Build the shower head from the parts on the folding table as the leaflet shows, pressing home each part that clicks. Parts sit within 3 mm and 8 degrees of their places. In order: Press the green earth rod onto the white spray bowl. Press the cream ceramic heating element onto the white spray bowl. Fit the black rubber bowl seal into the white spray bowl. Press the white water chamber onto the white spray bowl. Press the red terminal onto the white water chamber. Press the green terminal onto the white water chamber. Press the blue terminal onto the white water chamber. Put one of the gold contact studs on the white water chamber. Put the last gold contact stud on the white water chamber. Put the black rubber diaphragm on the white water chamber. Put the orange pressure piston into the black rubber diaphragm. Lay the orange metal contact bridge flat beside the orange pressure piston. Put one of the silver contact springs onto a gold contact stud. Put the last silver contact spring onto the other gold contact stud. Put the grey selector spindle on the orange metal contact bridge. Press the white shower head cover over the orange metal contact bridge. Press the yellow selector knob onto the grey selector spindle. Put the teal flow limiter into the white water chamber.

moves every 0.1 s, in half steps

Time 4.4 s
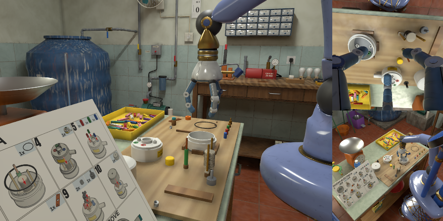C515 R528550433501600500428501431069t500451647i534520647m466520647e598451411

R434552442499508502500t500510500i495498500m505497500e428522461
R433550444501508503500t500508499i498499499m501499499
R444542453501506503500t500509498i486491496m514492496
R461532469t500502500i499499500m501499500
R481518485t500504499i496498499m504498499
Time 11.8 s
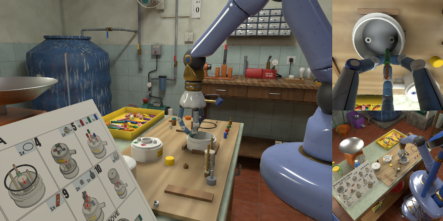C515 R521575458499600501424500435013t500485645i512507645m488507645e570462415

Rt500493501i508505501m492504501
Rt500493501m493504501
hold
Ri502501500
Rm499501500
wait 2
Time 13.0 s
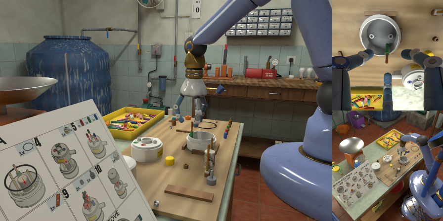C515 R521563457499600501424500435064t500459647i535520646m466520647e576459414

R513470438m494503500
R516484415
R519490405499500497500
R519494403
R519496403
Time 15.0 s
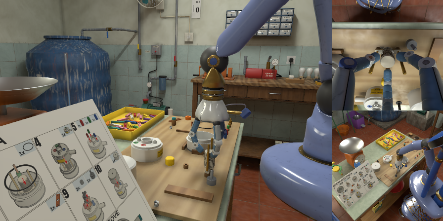C515 R531575415501600500424501435034t500476647i522513647m479512647e588454403

R500516500t500505500i496498500m505497500
Rt500503500i496498500m503498500
Rt500508497i491495496m510494495
Rt500515493i482489490m519489489
Rt500517492i480488488m521488487
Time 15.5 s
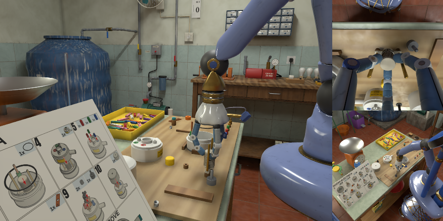C515 R531576415500600500424500435024t500480646i518510646m483510646e586455402

Rt500514493i482490490m518489489
Ri483491490m518490490
R500498500
Rt500514493i482490490m519489489
Rt500515492i481490489
R500498500i480489489m520488488
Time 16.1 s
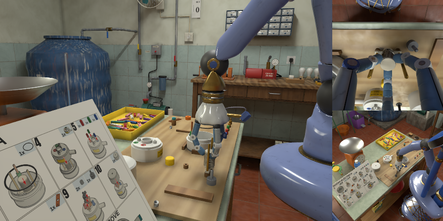C515 R531576415500600500424500435024t500481646i518510646m483510646e586455402

Rt500516492i480489488m521488487
Rt500517492i478488487m522487486
R500498500t500517491i477488486m523486485
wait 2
R500484500t500518491
R498468504
R501462522
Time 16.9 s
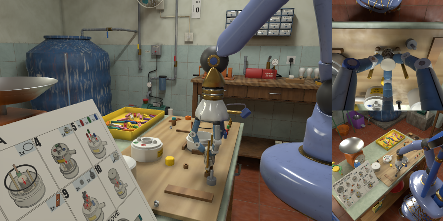C515 R530573415500600500424500435024t500481645i518510646m483510646e589454403

R502464545
R502460569
R501458586498500499500t500520489i474486483m527485482
R501462595t500523487i471484480m529483479
R499466598501500498500t500525485i468482476m532481475
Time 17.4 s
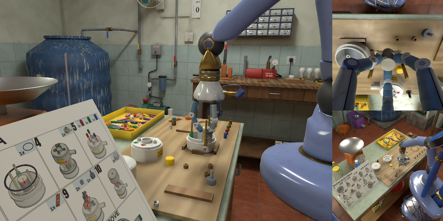C515 R530562433500600499424500435023t500481645i517510645m483510646e592453409

R501476599m532481476
R501490599
R500516592501502498500t500525485i467482475m533481474
R500540579t500526485e438524516
R500552548m534481474e444524512
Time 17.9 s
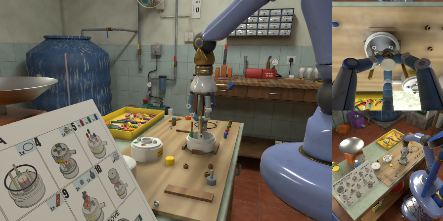C515 R530563457502600499424501435023t500482645i517510645m483510646e582456414

R502550521i467481474
R503532503
hold
Rt500525485i467482475m533481474
hold
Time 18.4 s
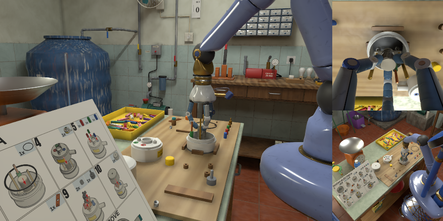C515 R530570460502600500424501436023t500482645i517510645m483510646e577459416

hold
R500502500499500502500
R499508502499502502500
R499512502
R500514500
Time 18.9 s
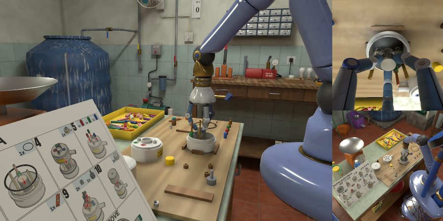C515 R530572460501600499423500436023t500482645i517510645m483510646e576459416

R501514498
R502514501
hold
R500502500
Ri466482474
hold
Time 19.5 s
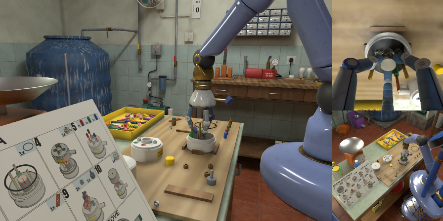C515 R530575460501600499423500436023t500482645i517510645m483510646e575460416

R500500500
R500508500
R500516500
R500520500
R500524500498500499500t500528482i465480472m535479471
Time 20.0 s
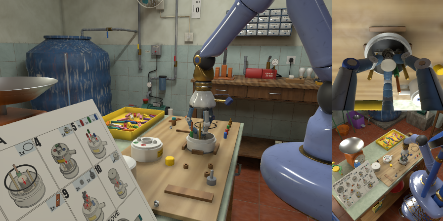C515 R530576460500600499423500436022t500482645i517510645m484510645e574460417

R500524500t500530481i464479470m537478469
R500522500t500530480i463478468m537478467
R500512500t500530480
R500502500
R500496500i462478468m538478467
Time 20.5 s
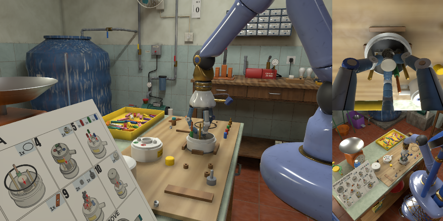C515 R530575460501600499423500436022t500482644i517510645m484510645e574460417

R500492500
R501490498
hold
R500498500
hold
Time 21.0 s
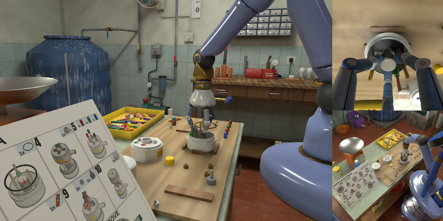C515 R530574460501600499423500436022t500482644i518510645m484510645e575460417

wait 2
R500502500t500517492i478487487m522487487
R500504500t500501500i499500500m501500500
R500504500t500499500i501500500m499500500
Rt500499499i501501499m499500499
Rt500499499m499500499
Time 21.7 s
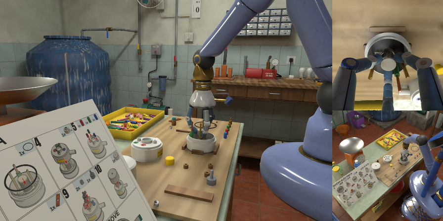C515 R530575460501600499423500436028t500479645i520511645m482512645e574460417

Rt500498500i501501500m499501500
Rt500493501i505504501m493504501
Rt500491501i506504501m492504501
Rt500493501
Rt500496501i504502501
Rm498501500
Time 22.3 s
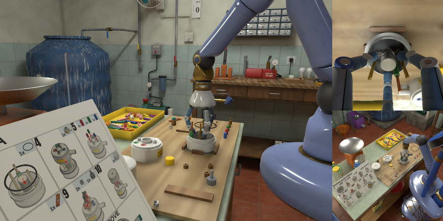C515 R530575460501600499423500436046t500469646i527516647m473516646e574460417

Rt500498500
Rt500499500
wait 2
R500480500
R500460500
R500444500
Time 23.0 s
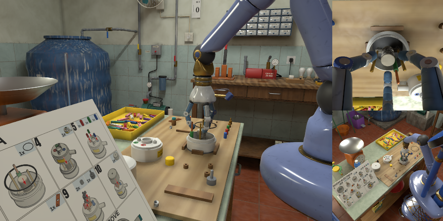C515 R530570460501600499423500436047t500468646i527516647m473516646e577459417

R500438500
R500444500e527486488
R500456500
R500476500
hold
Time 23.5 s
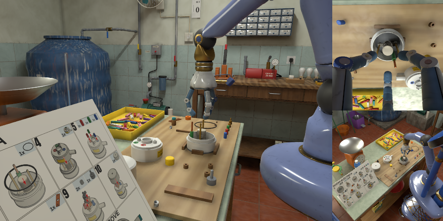C515 R530559460501600499423500436048t500468646i527516647m473516646e584455415

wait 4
R499500502
hold
hold
hold
Rt500497501i502502500m497501501
R500500500t500485504i513508503m487507504
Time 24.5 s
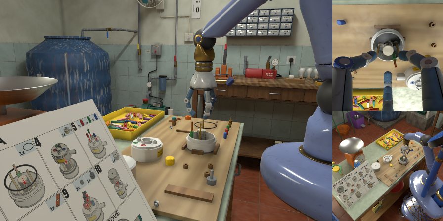C515 R530559460501600499423500436049t500468647i528516647m472517646e583456415

Rt500469504i528516504m472516504
Rt500462501i537521500m464521500
Rt500468497i531518496m469518496
Rt500480496
Rt500490497
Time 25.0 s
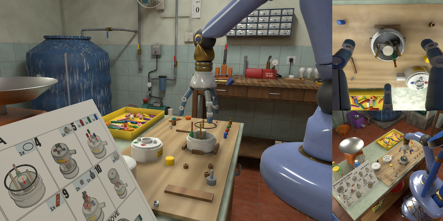C515 R530559460501600499423500436141t500422648i568540647m432540648e583456415

hold
hold
R503492508500512500500t500505500i497498500m502498500
R505486518500522500500t500513500i492495500m507496500
R506488525500530500500t500512500i489494500m510494500
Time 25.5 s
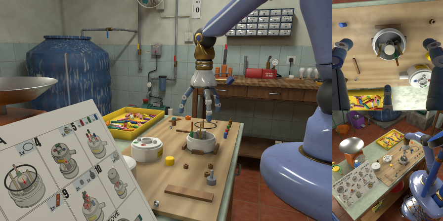C515 R531558462501600499418500442138t500424647i567539647m432539647e583455415

R508496526500536500500t500509500i490494500m510494500
R509500528503538499500t500506500i490494500m509495500
R508502530503536499500i490494500m510495500
R508504532500538500500t500504500i490494500m510495500
R509506533500538500500t500506500i490494500m510494500
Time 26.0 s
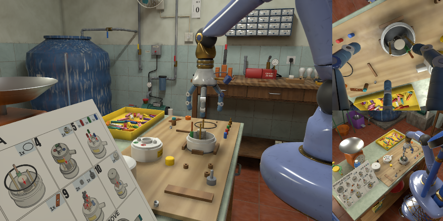C515 R533558469501600499404500472106t500436647i551529647m448530647e581457417

R510506535500538500500t500507500i490494500m509494500
R509508535502538501500t500508500i490494499m510494500
R509510535502538501500t500508500i490494495m510494497
R510510535501536498500t500509499i490494490m510494493e473516506
R510510535501536498500t500508499i489494487m510494489
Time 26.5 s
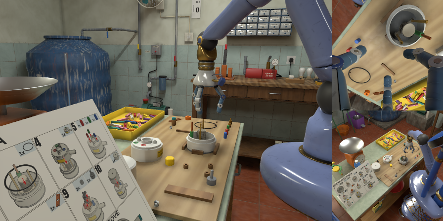C515 R535560479501600499400501506073t500448647i534520642m464521644e575460419

R510512535500538500500t500509498i490494491m511494489
R511512538502538501500t500511493i490494495m510494492
R511512538502538501500t500512490i491495499m509495496
R510514537502538501500t500513489i495497500
R511514538502536501500t500511493i495498500m505497500
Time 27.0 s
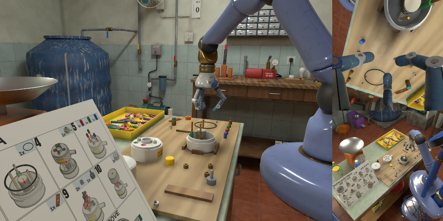C515 R538563488500600499408501539039t500466636i520512633m478513632e569464423

R511514538500536500500t500508496m504498500
R510514537500538500500t500506499
R510516537502538501500t500505500i499499500m502499500e473524516
R510516537502538501500t500504500
R510516535502536501500t500503499i498498499m502499499
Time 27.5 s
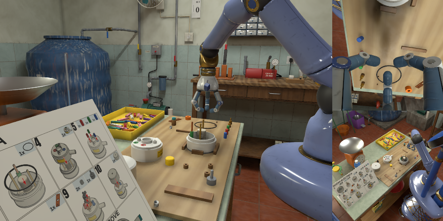C515 R540567498500600499427501568027t500477633i517510633m482510633e563470429

R510518535500536500500t500507496i492495495m508495495
R510518535501538498500t500501499i498499499m502499499
R509518535503538499500t500505498i494497497m506496497
R509518535502538501500t500499502i504503503m496502503
R511520534502536501500
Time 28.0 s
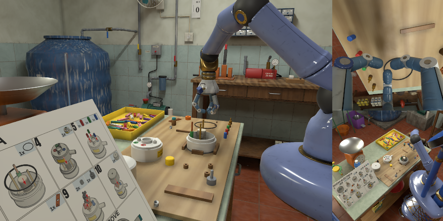C515 R543572508500600499454501589015t500482631i512507630m487507630e558477435

R509520533502536501500
R508520530502536501500
R507522527502538501500
R508524526500536500500i501500500e484530517
R506526520500530500500
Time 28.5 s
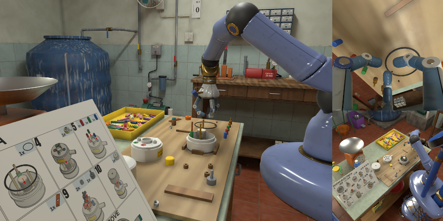C515 R545578515500600499485501599023t500480632i517510633m483510633e554484441

R505528518502522501500
R502520510502512501500
hold
R500500500
hold
hold
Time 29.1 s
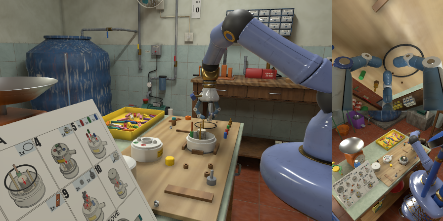C515 R545582518500600500496500600024t500480632i517510633m483510633e553487444

hold
R502526501
R501550503
R501554503
R502540501
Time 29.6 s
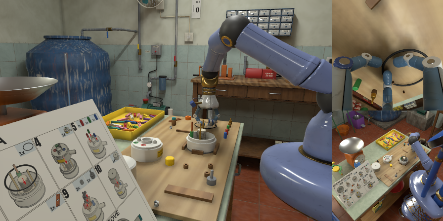C515 R545591518500600500496500600024t500480632i517510633m483510633e552491446

R500522500
hold
hold
Rt500503500i498499500m503499500
Rt500505500i496498500m504498500
Rm504498500
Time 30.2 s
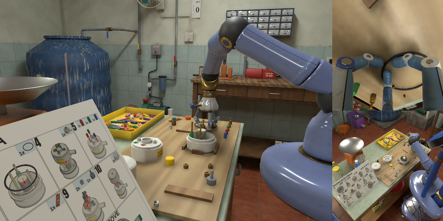C515 R545593518500600500496500600017t500484632i515508632m486508633e551492447

Rt500504500i496498500m504498500
Rt500504500i496498500m504498500
Rt500504500i496498500m504498500
Rt500504500i496498500m504498500
Rt500499500i496497500m504497500
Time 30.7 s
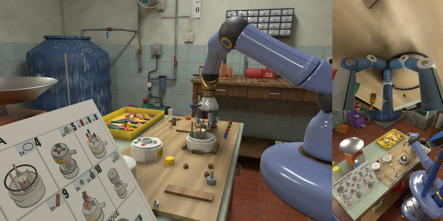C515 R545593518500600500496500600006t500489633i510506633m491506633e551492447

Ri496497500m504497500
Ri496497500m504497500
Ri496497500m504497500
Rt500502499i498499498m502499498
Rt500504498i496498496m504498496
hold
Rt500504498i495497496m505497496
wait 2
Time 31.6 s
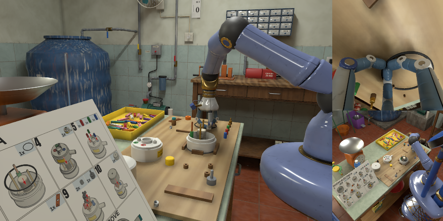C515 R545593518500600500496500600003t500488632i507504633m493504633e551492447

R500480491500494500500
R498458479500488500500
R497448463499478502500e511456461
R496450450499468502500e515450452
R496454441499462502500e522446446
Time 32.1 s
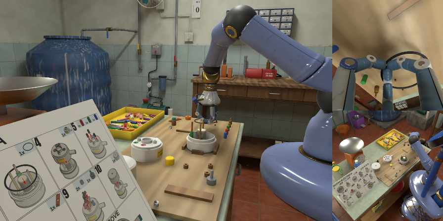C515 R545583511499600500481500598002t500488632i506504632m494504633e554483439

R497454435499460502500e527444444
R495456428499462502500
R494458425499462502500
R494460425499460502500
R494462425499460502500
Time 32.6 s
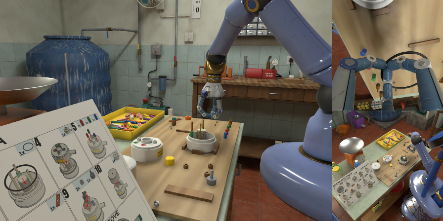C515 R544572493496600500448498585002t500488632i506504632m494504633e564468425

R493464424501462503500
R493464422502462501500
R494466425500460500500
R494470425500460500500e560468464
R495476430501462503500
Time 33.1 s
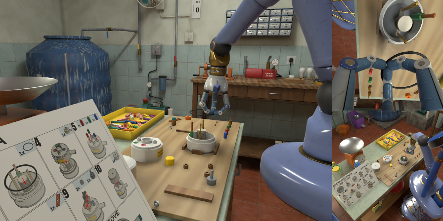C515 R542563473494600501422495562002t500488632i506504632m494504633e580457413

R495480430501462503500
R496484437502462501500
R496492441502462501500
R496510454500470500500
R497522472500482500500
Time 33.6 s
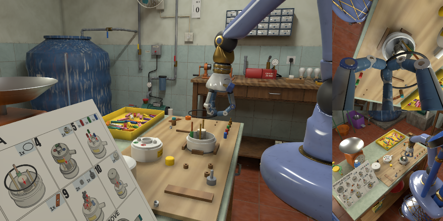C515 R542561457492600501406492534002t500488632i506504632m494504633e595452411

R497518488500492500500
R502508496
hold
R500500500
hold
